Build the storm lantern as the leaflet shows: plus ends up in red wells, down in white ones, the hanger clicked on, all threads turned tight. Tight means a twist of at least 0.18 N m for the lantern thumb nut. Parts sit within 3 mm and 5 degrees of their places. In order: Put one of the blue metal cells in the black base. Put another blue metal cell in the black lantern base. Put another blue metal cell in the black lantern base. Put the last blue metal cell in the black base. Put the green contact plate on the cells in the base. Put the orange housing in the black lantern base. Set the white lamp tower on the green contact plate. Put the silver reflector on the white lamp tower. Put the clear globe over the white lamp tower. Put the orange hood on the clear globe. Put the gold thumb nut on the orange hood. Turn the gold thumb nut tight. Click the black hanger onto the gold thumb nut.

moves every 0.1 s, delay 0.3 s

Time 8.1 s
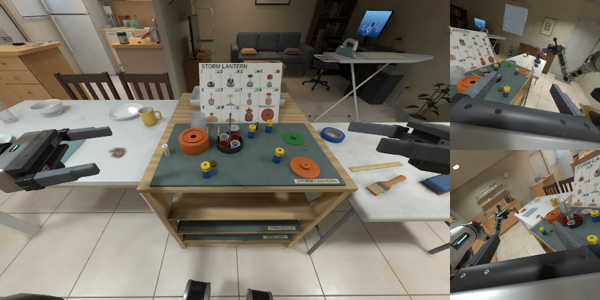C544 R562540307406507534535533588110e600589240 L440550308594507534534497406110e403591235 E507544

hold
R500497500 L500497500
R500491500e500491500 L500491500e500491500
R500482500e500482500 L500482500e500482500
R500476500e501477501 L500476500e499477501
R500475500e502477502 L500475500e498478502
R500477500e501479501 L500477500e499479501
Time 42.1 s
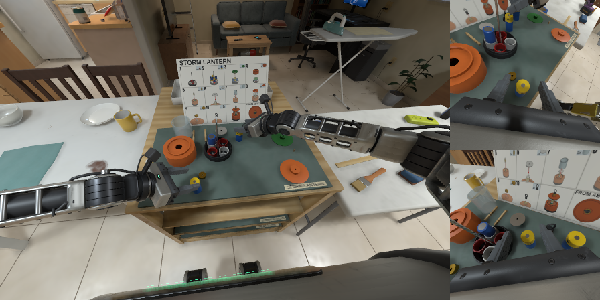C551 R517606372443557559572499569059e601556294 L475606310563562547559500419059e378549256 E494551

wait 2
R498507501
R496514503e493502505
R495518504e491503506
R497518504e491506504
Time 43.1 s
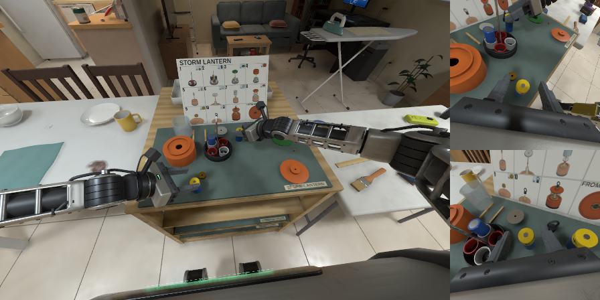C551 R515615374443557559572499570059e597558297 L475606310563562547559500419059e378549256 E494551

hold
R500500500
hold
R500500500500501500460
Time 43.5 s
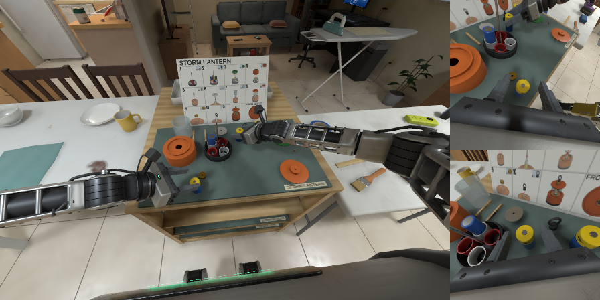C551 R515617374443557559572499570059e596558297 L475606310563562547559500419059e378549256 E494551

R500500500500500500460
R500500500500500500462
hold
R500496500
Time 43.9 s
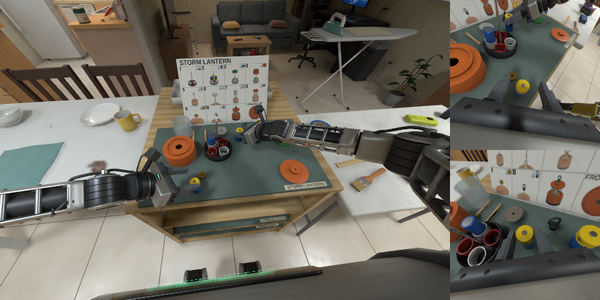C551 R515617375443557560572499569032e596558297 L475606310563562547559500419059e378549256 E494551

R499488500
R494477498500498500500
R486471493500496500500
R478470489500495500500
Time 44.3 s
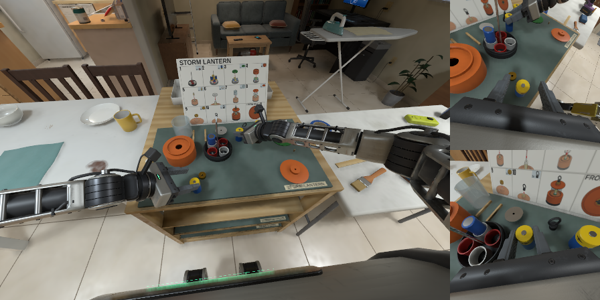C551 R515615374444557560572499569032e596557297 L475606310563562547559500419059e378549256 E494551

R472474485500494500500
R470484484500493500500
R472497485500494500500
R479506488500496500500
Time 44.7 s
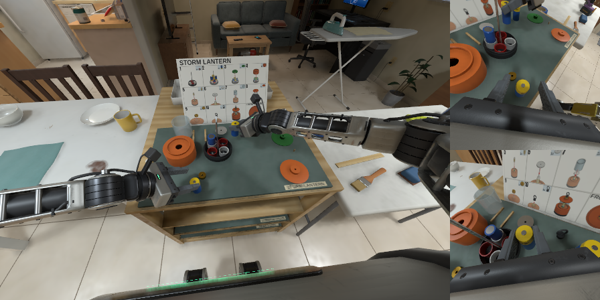C551 R506603370440557556567499574032e596551300 L475606310563562547559500419059e378549256 E494551

R488511492
R495511496
R498506498
R499502499
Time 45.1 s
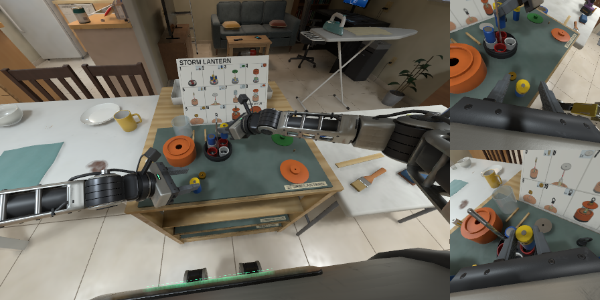C551 R497604365436557552563499578032e592554302 L475606310563562547559500420059e378549256 E494551

hold
hold
hold
hold
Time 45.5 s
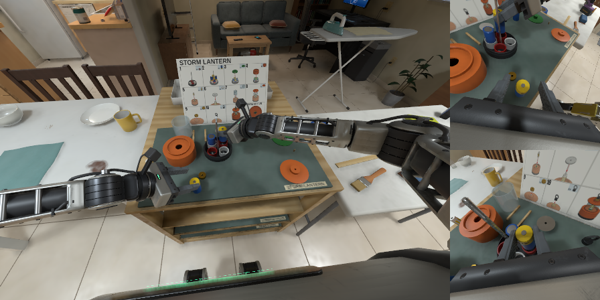C551 R496606364436557552563499578032e592555302 L475606310563562547559500419059e378549256 E494551

hold
R500503500500500501500
R500507499
R500510499500500501500
R501510500
R500510500
R500511499
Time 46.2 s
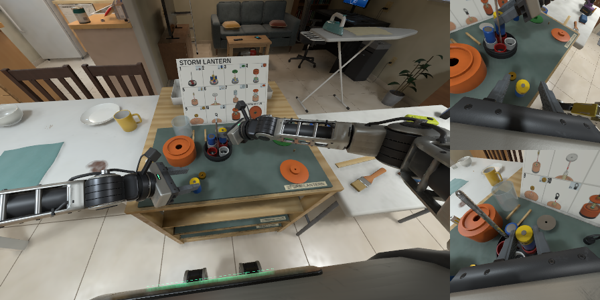C551 R496609364436557552563500578032e591557301 L475606310563562547559500419059e378549256 E494551

R500512500
R500510500
R500507500
hold
